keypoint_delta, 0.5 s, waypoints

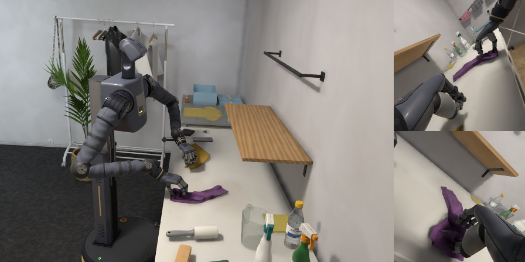R -37 907 1504, 33 94 0, 94 -33 1, 43, tips 15 17 124, 21 75 126, 4 75 125, -13 76 122, -28 78 109. L 1 884 1782, 21 92 -33, -50 39 77, 0, tips 11 -42 121, 22 -46 124, 3 -51 126, -13 -51 122, -27 -53 109. Base. Camera 1042, 2 35 94, 100 -6 0

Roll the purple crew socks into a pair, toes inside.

R492506500511499500516489500t501499500i500500500m500500500r500500500l500500500 L500500500t500500501i500497501m500502499r500500500 B500500500
